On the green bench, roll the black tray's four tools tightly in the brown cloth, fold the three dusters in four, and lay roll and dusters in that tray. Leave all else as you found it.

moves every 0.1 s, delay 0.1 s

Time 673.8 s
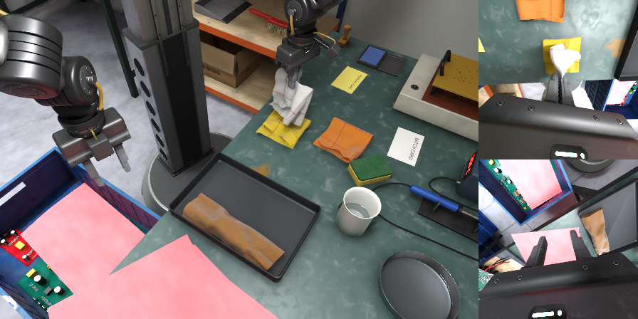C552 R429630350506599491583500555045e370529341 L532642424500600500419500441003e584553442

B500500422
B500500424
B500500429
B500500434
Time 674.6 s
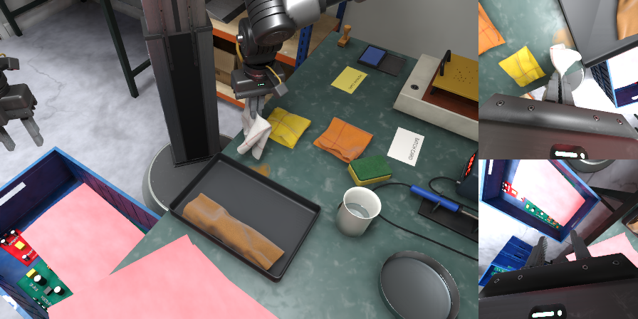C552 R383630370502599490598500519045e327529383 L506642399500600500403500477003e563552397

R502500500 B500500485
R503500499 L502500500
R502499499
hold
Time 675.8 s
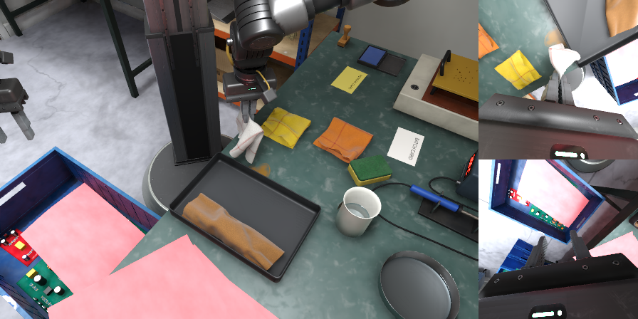C552 R380630373502599490599500515045e325529386 L504642397500600500402500481003e561552395

hold
hold
hold
L495500490500507500500e492492491
L490499479500514500500e485483483
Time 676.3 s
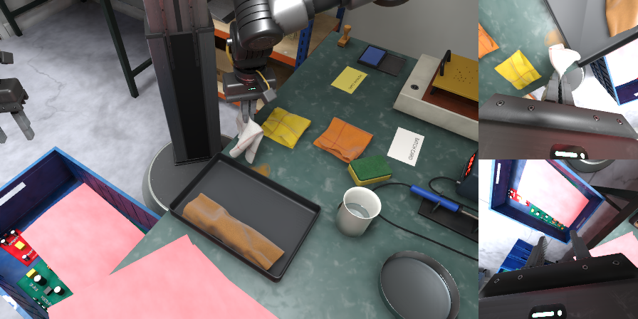C552 R380630373502599490599500515045e325529386 L504642397500600500402500482003e561552395

L488499474500516500500e483484484
L489499475500517500500
L490500477500517500500
L492499478499517500500
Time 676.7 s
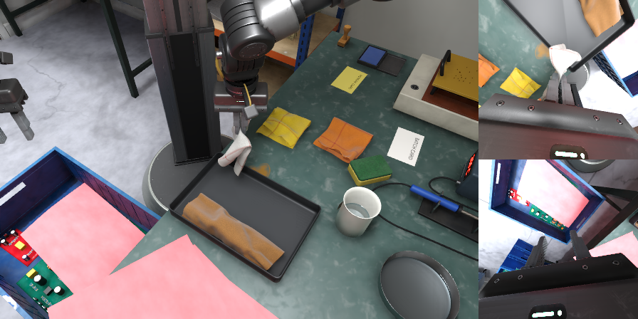C552 R380630373502599490599500515045e325529386 L498642385500600500400500510003e553546388

L493499481499516500500
L493500482500516500500
L494501481500515500500
L494502481500514500500e490499496
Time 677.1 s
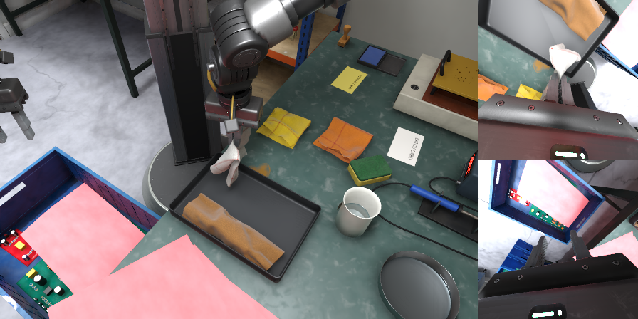C552 R380630373502599490599500515045e325529386 L495642376500600500405500532003e548543385

L495504482500514500500e490500497
L497505484500514500500e490499497
L499506487499514500500
L501507490499513500500
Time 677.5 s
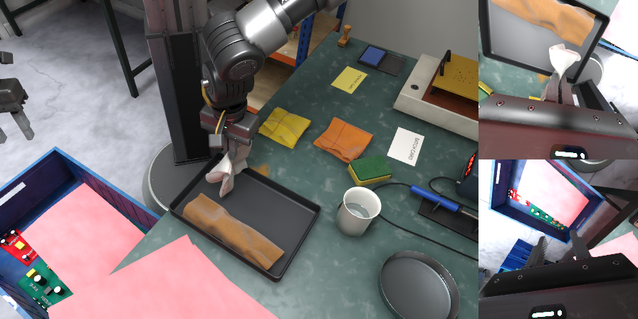C552 R380630373502599490599500515045e325529386 L494644370500600500413500549003e544543384

L503508493500508500500
L505510495500503500500
L506512497
L507513496
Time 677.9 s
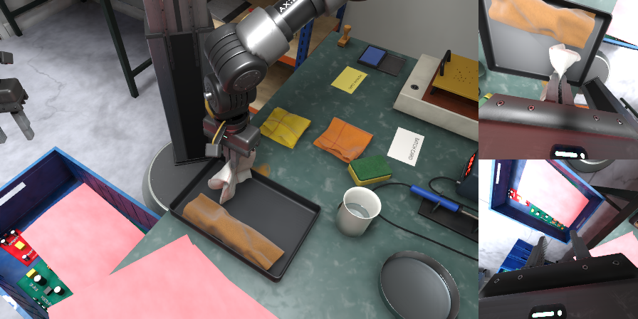C552 R380630373502599490599500515045e325529386 L495648367500600500418500558003e543545384

L507514496
L507513495
L509512494
L511511493499500499500
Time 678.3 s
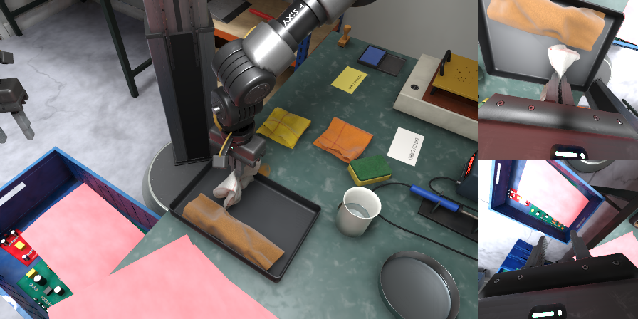C552 R380630373502599490599500515045e325529386 L498654365500600500418500558003e542548386

L512510492
L513510491499500499500
L514510490
L515509491499500499500
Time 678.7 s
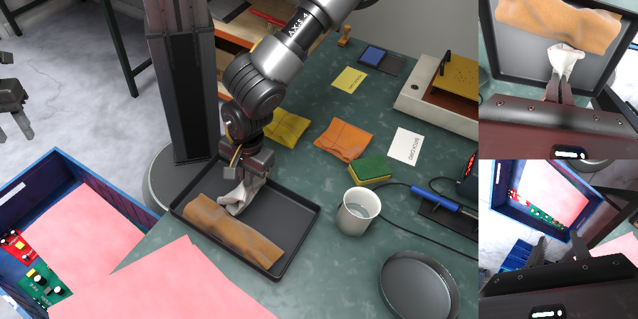C552 R380630373502599490599500515045e325529386 L504659361502600499418502558003e542550387

L515509491
L514510490499500499500
L514510490
L514510490499500499500
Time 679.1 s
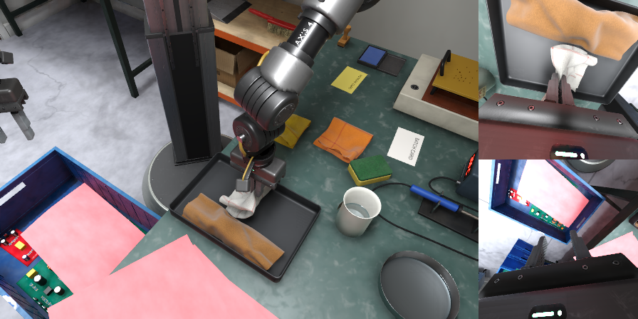C552 R380630373502599490599500515045e325529386 L510663356503600498418503557003e542551387

L515510490
L514510491499500499500
L514510491499500499500
L513510491499501499500
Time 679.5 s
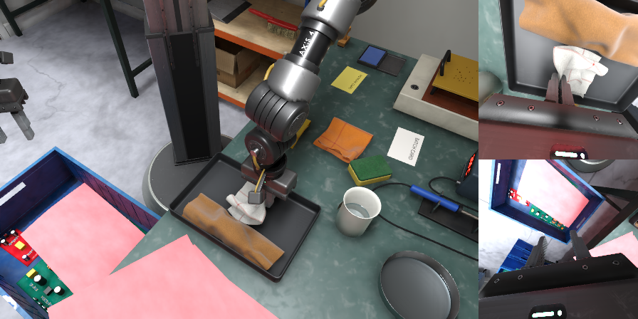C552 R380630373502599490599500515045e325529386 L516667352504600497418505557003e540554389

L513509491499501499500
L511508492499500499500
L511507493499500498500
L510507494
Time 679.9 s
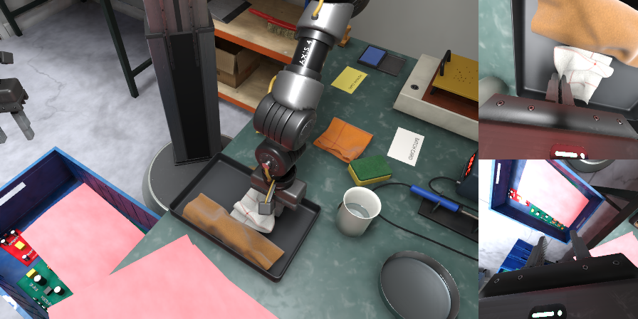C552 R380630373502599490599500515045e325529386 L521671349505600496419506558003e537556389

L509507494499500499500
L509506494
L508506495499500499500
L507505495499500498500
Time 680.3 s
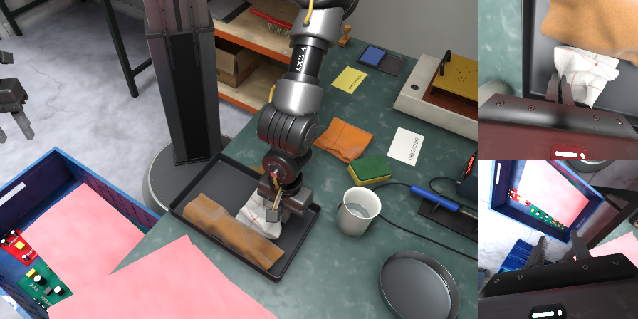C552 R380630373502599490599500515045e325529386 L524673346507600495419508558003e533559391

L507505495
L506504496499500499500
L504502497
hold
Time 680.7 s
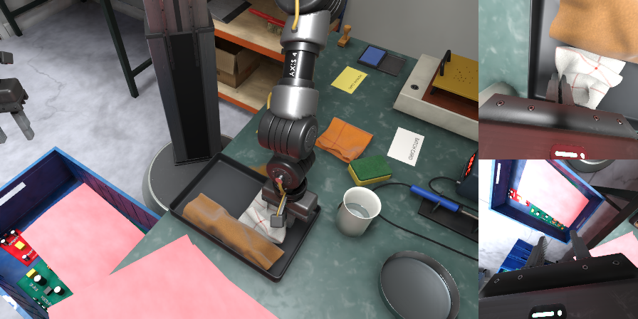C552 R380630373502599490599500515045e325529386 L527675344508599494419510557003e528562393

hold
hold
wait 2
L501500500500500500510
L502500499500500500511
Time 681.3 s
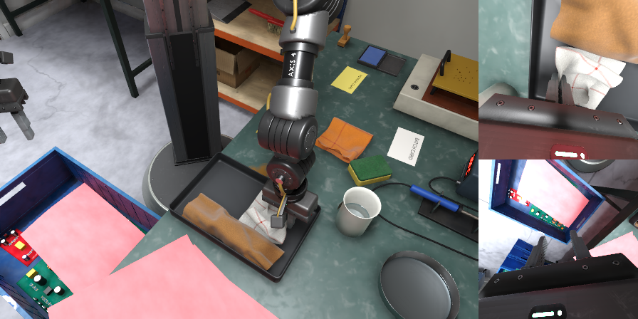C552 R380630373502599490599500515045e325529386 L527675344508599494419510557005e527563393

L503500498
L504500498500500500506
L504499497
L503499497500500500506
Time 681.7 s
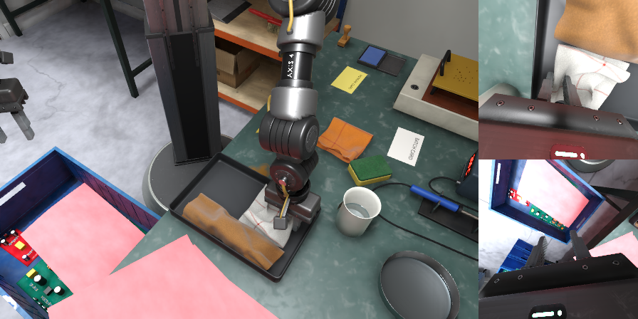C552 R380630373502599490599500515045e325529386 L529675343508599494419510557020e525564394

L504499497
L504500498
hold
L501500501
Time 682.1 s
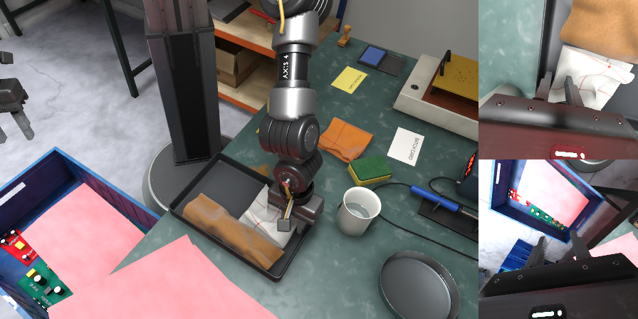C552 R380630373502599490599500515045e325529386 L530675342508599494419510557026e523565395

L501498502499500499500e514494496
L501492501499500498500e526489493
L500487499499500498500e531487493
L499485498499500498500
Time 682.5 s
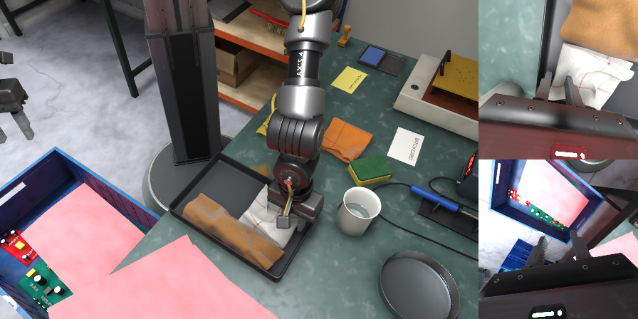C552 R380630373502599490599500515045e325529386 L530673343510599493419512557026e528563393

L497486501499500499500
L496486502
L496486504
L495484503
